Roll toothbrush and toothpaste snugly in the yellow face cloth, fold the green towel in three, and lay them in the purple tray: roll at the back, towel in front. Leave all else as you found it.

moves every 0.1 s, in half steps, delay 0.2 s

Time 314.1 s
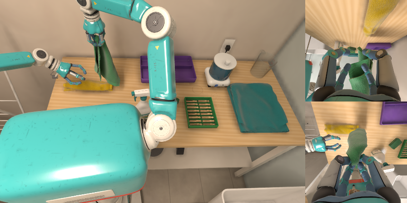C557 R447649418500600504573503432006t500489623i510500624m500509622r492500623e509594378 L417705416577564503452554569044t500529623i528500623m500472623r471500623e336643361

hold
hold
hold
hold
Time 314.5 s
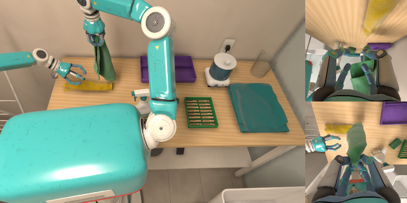C557 R447649418500600504573503432006t500489623i510500624m500509622r492500623e509594378 L417705416577564503452554569044t500529623i528500623m500472623r471500623e336643361

hold
hold
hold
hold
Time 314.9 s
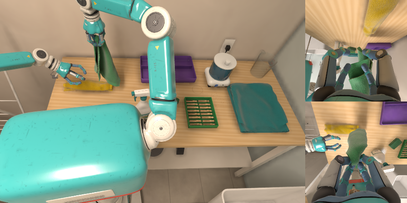C557 R447649418500600504573503432006t500489623i510500624m500509622r492500623e509594378 L417705416577564503452554569044t500529623i528500623m500472623r471500623e336643361

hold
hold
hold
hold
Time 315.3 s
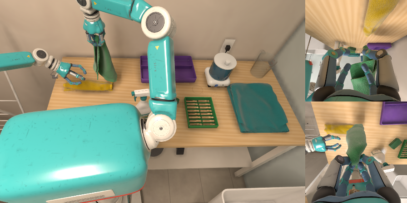C557 R447649418500600504573503432006t500489623i510500624m500509622r492500623e509594378 L417705416577564503452554569044t500529623i528500623m500472623r471500623e336643361

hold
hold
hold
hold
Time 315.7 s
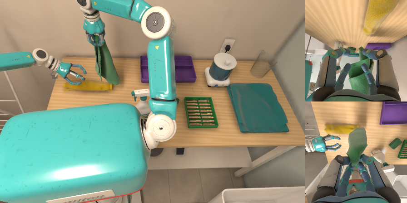C557 R447649418500600504573503432006t500489623i510500624m500509622r492500623e509594378 L417705416577564503452554569044t500529623i528500623m500472623r471500623e336643361

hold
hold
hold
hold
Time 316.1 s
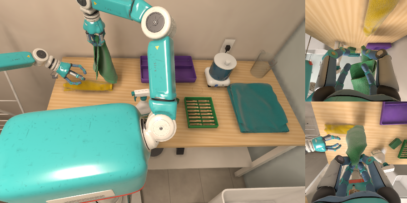C557 R447649418500600504573503432006t500489623i510500624m500509622r492500623e509594378 L417705416577564503452554569044t500529623i528500623m500472623r471500623e336643361

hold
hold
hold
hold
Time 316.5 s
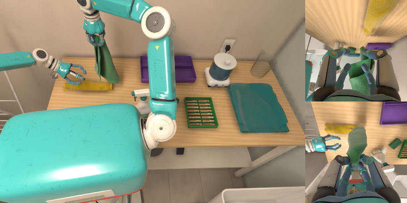C557 R447649418500600504573503432006t500489623i510500624m500509622r492500623e509594378 L417705416577564503452554569044t500529623i528500623m500472623r471500623e336643361

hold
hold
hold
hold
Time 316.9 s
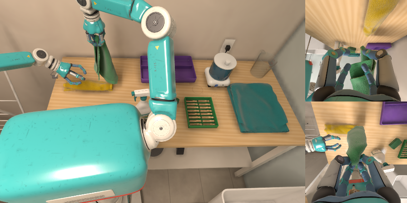C557 R447649418500600504573503432006t500489623i510500624m500509622r492500623e509594378 L417705416577564503452554569044t500529623i528500623m500472623r471500623e336643361

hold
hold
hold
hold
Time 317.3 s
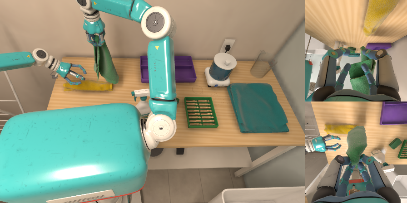C557 R447649418500600504573503432006t500489623i510500624m500509622r492500623e509594378 L417705416577564503452554569044t500529623i528500623m500472623r471500623e336643361

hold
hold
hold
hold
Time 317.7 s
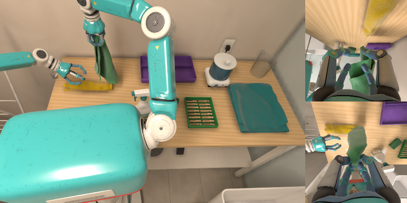C557 R447649418500600504573503432006t500489623i510500624m500509622r492500623e509594378 L417705416577564503452554569044t500529623i528500623m500472623r471500623e336643361

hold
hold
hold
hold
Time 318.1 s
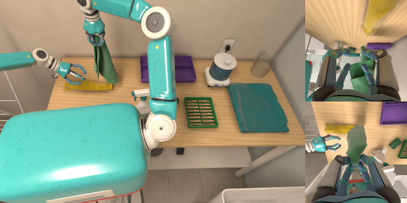C557 R447649418500600504573503432006t500489623i510500624m500509622r492500623e509594378 L417705416577564503452554569044t500529623i528500623m500472623r471500623e336643361

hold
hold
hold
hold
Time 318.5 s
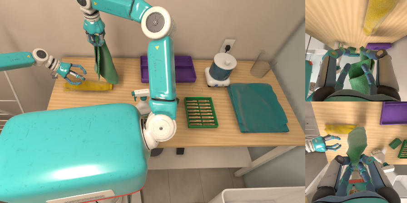C557 R447649418500600504573503432006t500489623i510500624m500509622r492500623e509594378 L417705416577564503452554569044t500529623i528500623m500472623r471500623e336643361

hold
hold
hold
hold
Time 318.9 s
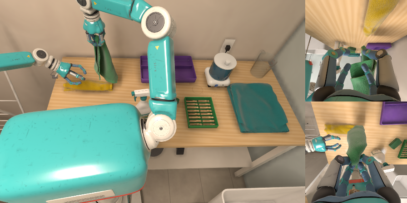C557 R447649418500600504573503432006t500489623i510500624m500509622r492500623e509594378 L417705416577564503452554569044t500529623i528500623m500472623r471500623e336643361

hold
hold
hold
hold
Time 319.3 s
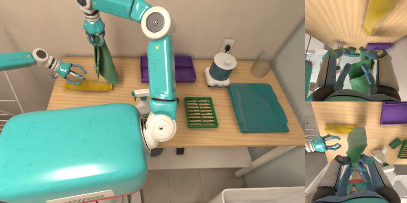C557 R447649418500600504573503432006t500489623i510500624m500509622r492500623e509594378 L417705416577564503452554569044t500529623i528500623m500472623r471500623e336643361

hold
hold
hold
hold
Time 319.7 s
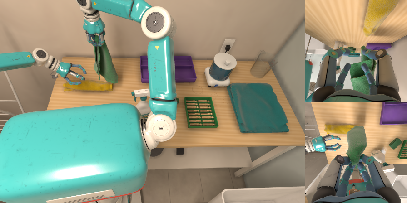C557 R447649418500600504573503432006t500489623i510500624m500509622r492500623e509594378 L417705416577564503452554569044t500529623i528500623m500472623r471500623e336643361

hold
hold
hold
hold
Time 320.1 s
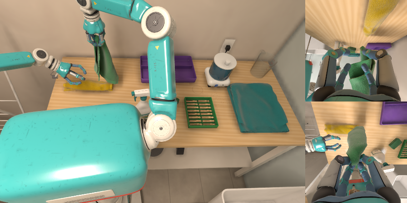C557 R447649418500600504573503432006t500489623i510500624m500509622r492500623e509594378 L417705416577564503452554569044t500529623i528500623m500472623r471500623e336643361

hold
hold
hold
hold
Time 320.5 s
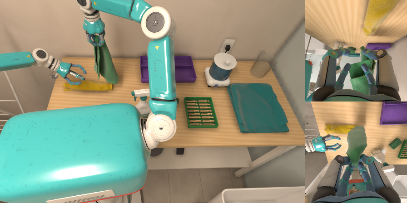C557 R447649418500600504573503432006t500489623i510500624m500509622r492500623e509594378 L417705416577564503452554569044t500529623i528500623m500472623r471500623e336643361

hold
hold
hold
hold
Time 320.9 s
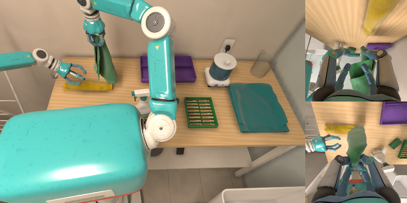C557 R447649418500600504573503432006t500489623i510500624m500509622r492500623e509594378 L417705416577564503452554569044t500529623i528500623m500472623r471500623e336643361

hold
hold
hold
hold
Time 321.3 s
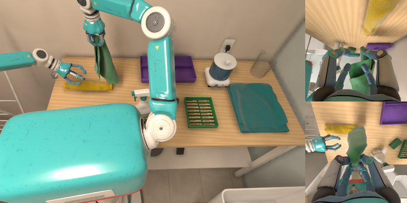C557 R447649418500600504573503432006t500489623i510500624m500509622r492500623e509594378 L417705416577564503452554569044t500529623i528500623m500472623r471500623e336643361

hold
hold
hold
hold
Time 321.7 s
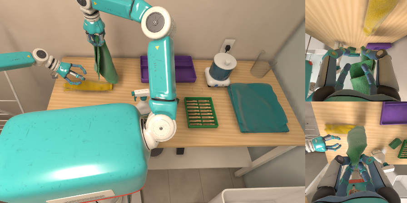C557 R447649418500600504573503432006t500489623i510500624m500509622r492500623e509594378 L417705416577564503452554569044t500529623i528500623m500472623r471500623e336643361

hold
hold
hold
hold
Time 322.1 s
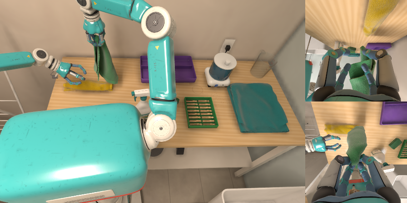C557 R447649418500600504573503432006t500489623i510500624m500509622r492500623e509594378 L417705416577564503452554569044t500529623i528500623m500472623r471500623e336643361

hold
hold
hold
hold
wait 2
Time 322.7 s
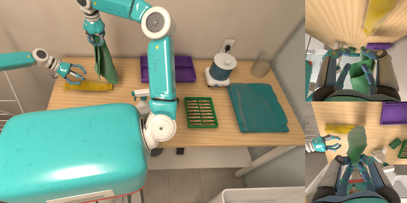C557 R447649418500600504573503432006t500489623i510500624m500509622r492500623e509594378 L417705416577564503452554569044t500529623i528500623m500472623r471500623e336643361

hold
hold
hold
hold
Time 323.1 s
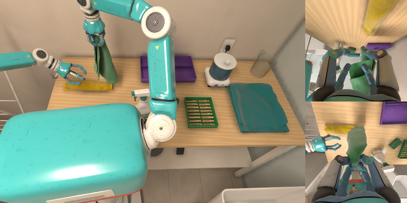C557 R447649418500600504573503432006t500489623i510500624m500509622r492500623e509594378 L417705416577564503452554569044t500529623i528500623m500472623r471500623e336643361

R500496497500508500500
R500496497501516502500
R500496497501528502500
R502498496501540502500
R500498497500554503500
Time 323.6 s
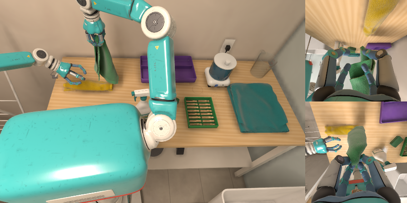C557 R447648418500600505569504428006t500489623i510500624m500509622r492500623e509594378 L417705416577564503452554569044t500529623i528500623m500472623r471500623e336643361

R500496497500564503500
R500496497501572504500e488484484
R500496497501574504500
R500498497501574504500
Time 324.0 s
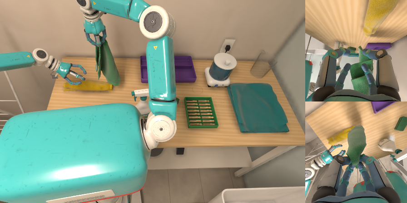C557 R448648418500600505531505405006t500490623i510500624m500509622r492500623e508592376 L417705416577564503452554569044t500529623i528500623m500472623r471500623e336643361

R502498499500574503500
R500496500500574503500
R499496498501570504500
R499498496501558504500
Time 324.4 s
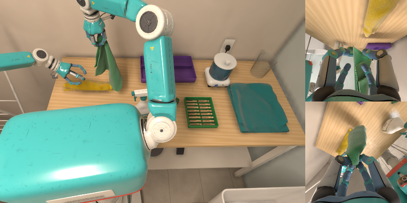C557 R448649418500600505476505403005t500490623i510500624m500509622r492500623e506589373 L417705416577564503452554569044t500529623i528500623m500472623r471500623e336643361

R502496496500548503500
R502496499498534501500e490492490
R500496497500522500500
hold
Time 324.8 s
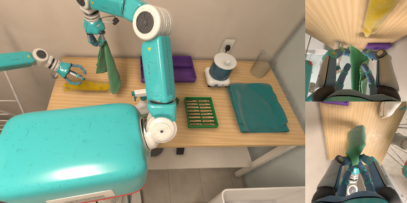C557 R448648418500600505439504421005t500490623i509500624m500508622r492500623e504587370 L417705416577564503452554569044t500529623i528500623m500472623r471500623e336643361

R500498497
hold
hold
hold
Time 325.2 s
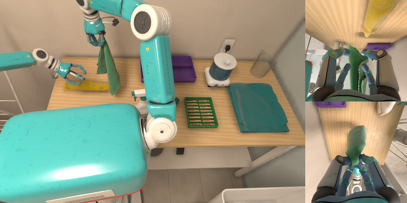C557 R447648418500600505434504425005t500490623i509500624m500508622r492500623e503586369 L417705416577564503452554569044t500529623i528500623m500472623r471500623e336643361

hold
hold
hold
hold
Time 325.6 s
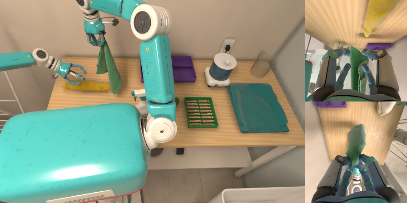C557 R447648418500600505435504425005t500490623i509500624m500508622r492500623e503586369 L417705416577564503452554569044t500529623i528500623m500472623r471500623e336643361

hold
hold
hold
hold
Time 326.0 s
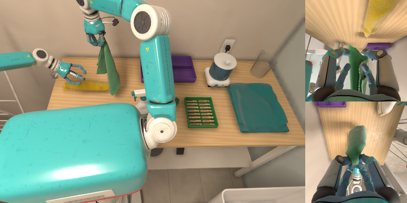C557 R447649418500600505435504425005t500490623i509500624m500508622r492500623e503586369 L417705416577564503452554569044t500529623i528500623m500472623r471500623e336643361

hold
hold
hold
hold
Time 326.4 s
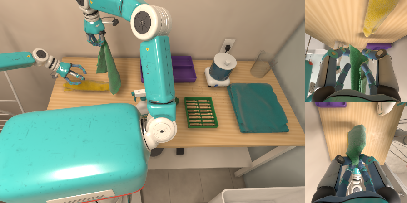C557 R447649418500600505435504425005t500490623i509500624m500508622r492500623e503586369 L417705416577564503452554569044t500529623i528500623m500472623r471500623e336643361

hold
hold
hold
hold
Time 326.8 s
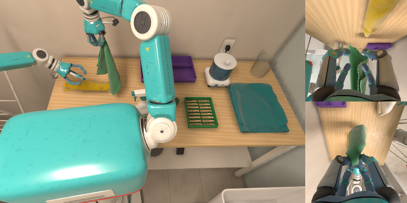C557 R447649418500600505435504425005t500490623i509500624m500508622r492500623e503586369 L417705416577564503452554569044t500529623i528500623m500472623r471500623e336643361

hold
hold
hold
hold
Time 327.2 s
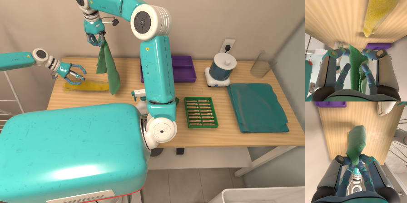C557 R447649418500600505435504425005t500490623i509500624m500508622r492500623e503586369 L417705416577564503452554569044t500529623i528500623m500472623r471500623e336643361

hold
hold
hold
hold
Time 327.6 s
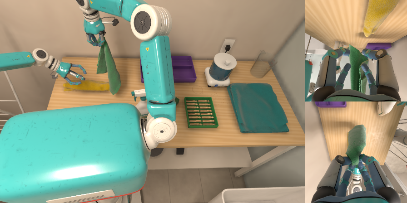C557 R447649418500600505435504425005t500490623i509500624m500508622r492500623e503586369 L417705416577564503452554569044t500529623i528500623m500472623r471500623e336643361

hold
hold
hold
L511490501500496500500
L525482503499492498500
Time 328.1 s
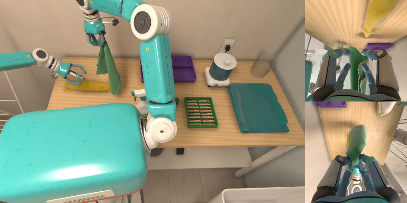C557 R447649418500600505435504425005t500490623i509500624m500508622r492500623e503586369 L417705416577564503452554569044t500529623i528500623m500472623r471500623e336643361

L546472505500488497500
L560468509502486496500
L566472510502488496500
L562480508500490497500
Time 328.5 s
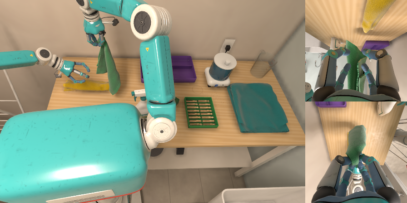C557 R447649418500600505435504425005t500490623i509500624m500508622r492500623e503586369 L422702417577563507449555566044t500529623i528500623m500472623r471500623e338641362

L553490507
L545496506
L534500502
L521500501
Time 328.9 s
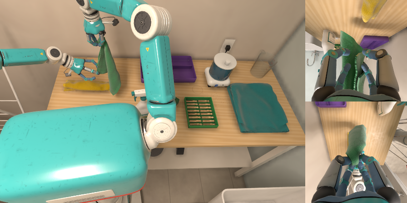C557 R448649418500600505435504425005t500490623i509500624m500508622r492500623e503586369 L437698420578562513446556563044t500529623i528500623m500472623r471500623e346637366

L510498500
hold
hold
hold
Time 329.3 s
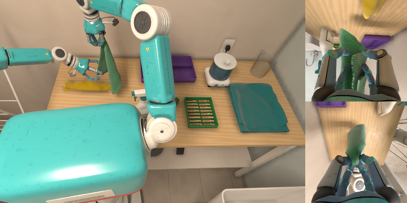C557 R448649418500600505435504425005t500490623i509500624m500508622r492500623e503586369 L441699421578562513446556563044t500529623i528500623m500472623r471500623e350638368

hold
hold
hold
hold
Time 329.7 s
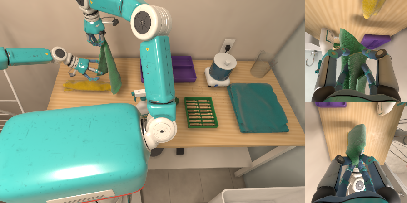C557 R447649418500600505435504425005t500490623i509500624m500508622r492500623e503586369 L441699420578562513446556563044t500529623i528500623m500472623r471500623e350638368

hold
hold
hold
hold
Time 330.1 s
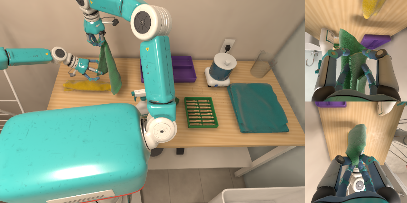C557 R448649418500600505435504425005t500490623i509500624m500508622r492500623e503586369 L440699420578562513446556563044t500529623i528500623m500472623r471500623e350638368

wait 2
L502496499t500498500i499500500m500502500r501500500
Lt500495500i496500500m500505500r505500500
L502494496t500495500m500505500
Lt500495500i496500500m500505500r505500500
Lt500495500i496500500m500505500r505500500
